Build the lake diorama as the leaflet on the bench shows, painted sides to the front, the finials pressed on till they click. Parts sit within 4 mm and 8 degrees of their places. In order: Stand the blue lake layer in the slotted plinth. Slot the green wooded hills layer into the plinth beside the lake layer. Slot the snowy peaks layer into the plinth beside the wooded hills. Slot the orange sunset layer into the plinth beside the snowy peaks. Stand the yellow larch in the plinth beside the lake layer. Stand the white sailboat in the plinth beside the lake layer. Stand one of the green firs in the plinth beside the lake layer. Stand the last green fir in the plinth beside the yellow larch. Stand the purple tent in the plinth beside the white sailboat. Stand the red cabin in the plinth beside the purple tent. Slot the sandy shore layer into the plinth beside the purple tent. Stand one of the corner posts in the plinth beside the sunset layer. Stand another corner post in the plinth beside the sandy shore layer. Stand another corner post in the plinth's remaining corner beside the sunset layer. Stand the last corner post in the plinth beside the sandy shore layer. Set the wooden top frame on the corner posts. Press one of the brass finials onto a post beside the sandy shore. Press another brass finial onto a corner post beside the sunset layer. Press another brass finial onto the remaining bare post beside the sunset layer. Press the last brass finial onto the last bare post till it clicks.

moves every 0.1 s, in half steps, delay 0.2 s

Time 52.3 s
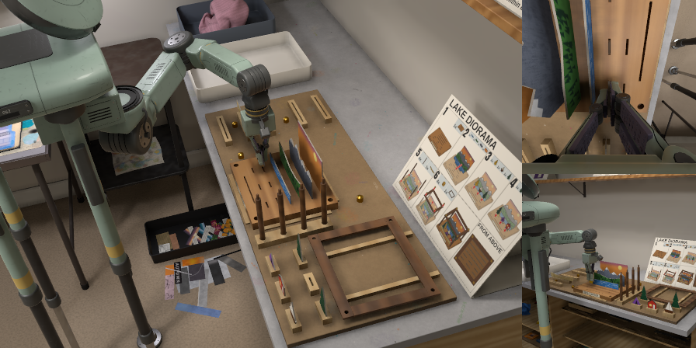C539 R484757593500600500403500475002e430707665

R500512500
R496506498
R493506498
R496510498
R501510502
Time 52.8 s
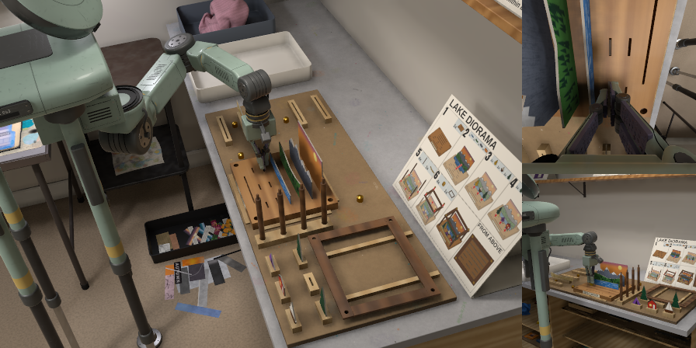C539 R484761593500600500403500475002e430709665

R501514502
R502514499
R500508500
R500502500
hold
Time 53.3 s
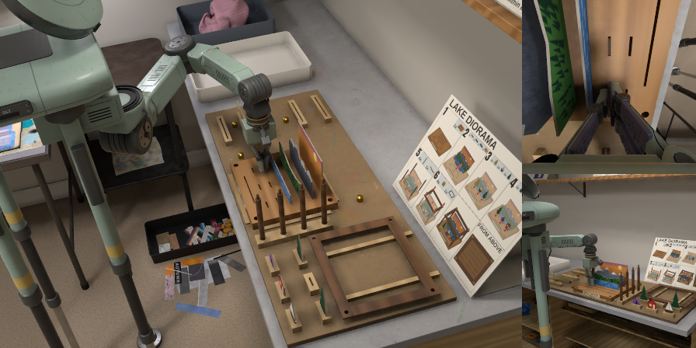C539 R484764593500600500403500475002e430711665

hold
R500502500500500500510
R500502500500500500503
R500488500
R500464500
R500442500
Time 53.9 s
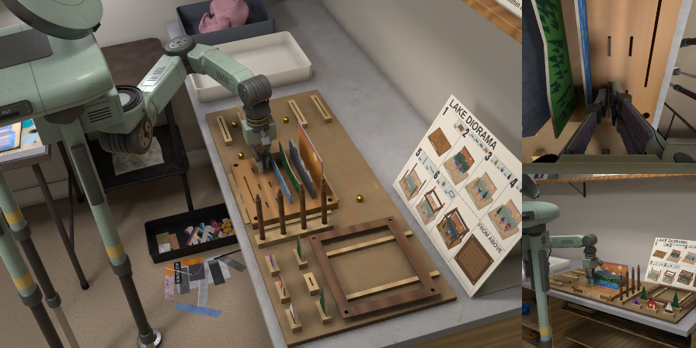C539 R484764593500600500403500475008e430711665

R500424500
R502422496500500500512e498448491
R502430490e495430485
R504448470e513440478
R507462441e541454468
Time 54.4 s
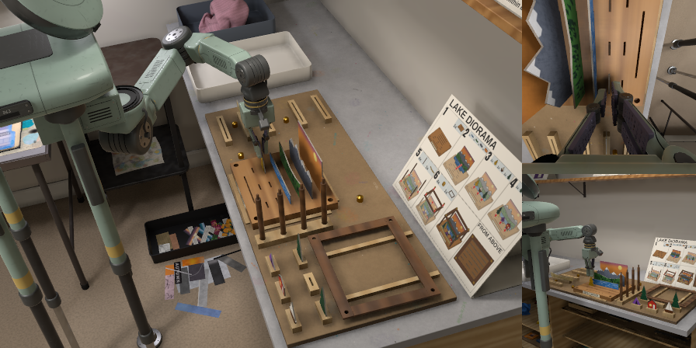C539 R484748593500600500403500475008e430701663

R509472416e566468457
R510474404e579478448
R510472399e581474438
R512472397
R512470395
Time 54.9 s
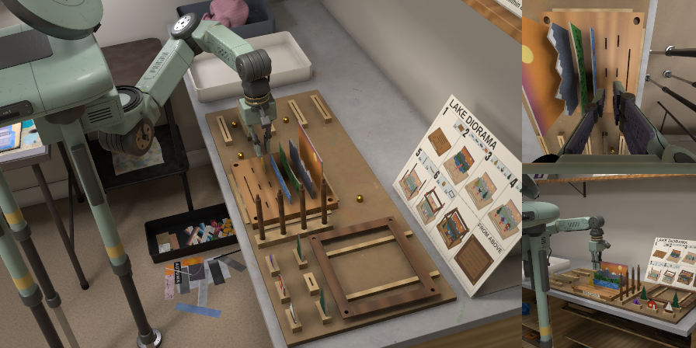C539 R486737575500600501403500475017e443689653

R511472396e565480423
R510472399e561486418
R510470399e563498414
R511474396e564508408
R512486395e551500406
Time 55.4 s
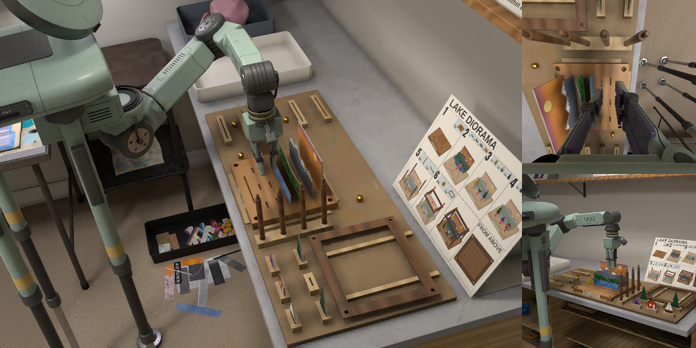C539 R489729547500600501403500475020e462681631

R512498395e538492406
R511510396
R510522399
R513532399
R513536396
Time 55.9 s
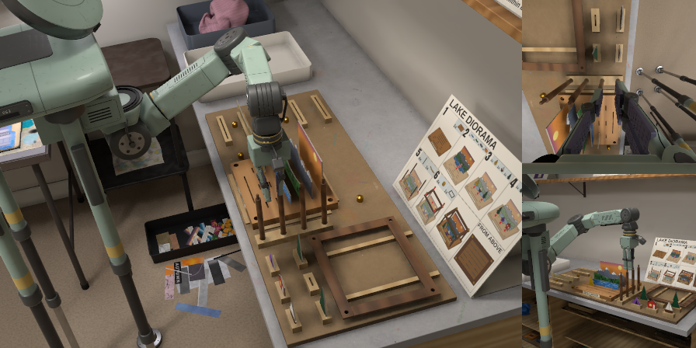C539 R492726517499600501403500475020e476681604

R512534400
R512534400
R512538397
R513536399
R513534402
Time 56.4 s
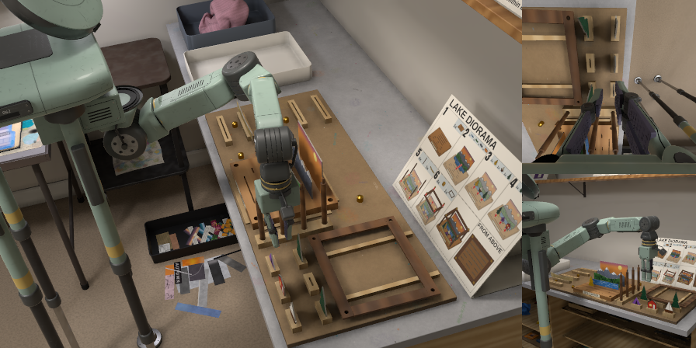C539 R495735489499600501403500475020e481685576

R511538414
R509546437
R507544462
R505536485
R503524497
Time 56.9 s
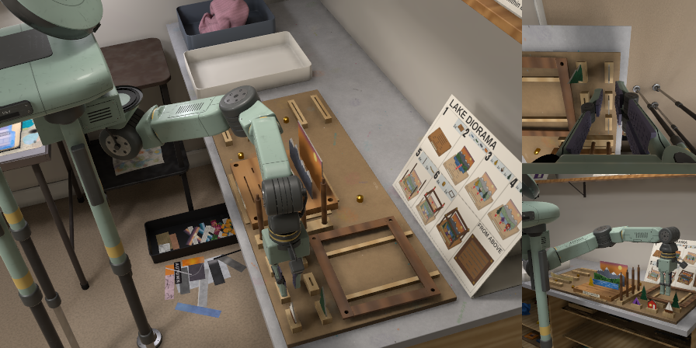C539 R498745464499600501403500475020e478693551

hold
hold
hold
hold
R500522500
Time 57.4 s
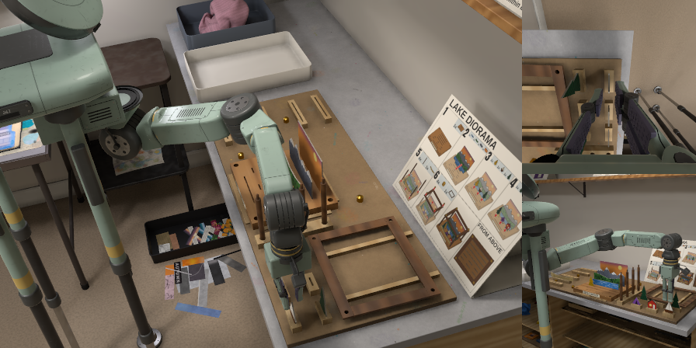C539 R498751462500600500403500475020e479696550

R502542499
R502554499
R500552500
R498544501
R500528500497500500500
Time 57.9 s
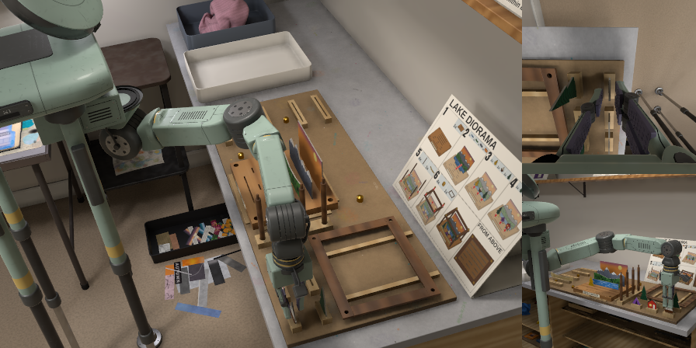C539 R498760462500600500403500475020e480699550

R500516500
R500504500500500500500
hold
R500498500500500500480
hold
